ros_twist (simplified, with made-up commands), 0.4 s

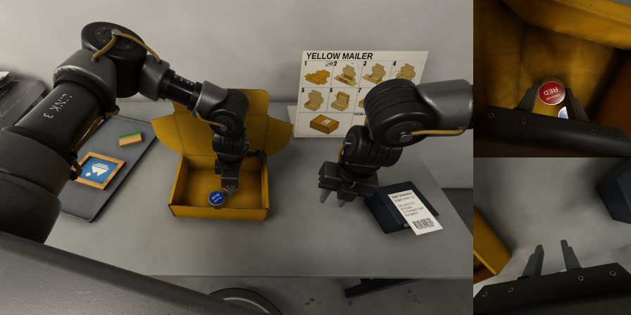R 439 -154 108, 0 0 -100, -1 -100 0, 35. L 468 123 21, 0 0 -100, -98 -20 0, 48. Base. Head 14 52. Camera 123 19 614, 60 15 -78, 25 -97 0

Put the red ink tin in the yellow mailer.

right_twist: {linear: {x: 0.000, y: 0.000, z: 0.000}, angular: {x: 0.00, y: 0.00, z: 0.00}}
right_gripper: {position: 0.034}
left_twist: {linear: {x: 0.000, y: -0.001, z: 0.000}, angular: {x: 0.00, y: 0.00, z: 0.00}}
left_gripper: {position: 0.067}
cmd_vel: {linear: {x: 0.000, y: 0.000}, angular: {z: 0.000}}
head: {pan: 0.00, tilt: 0.00}
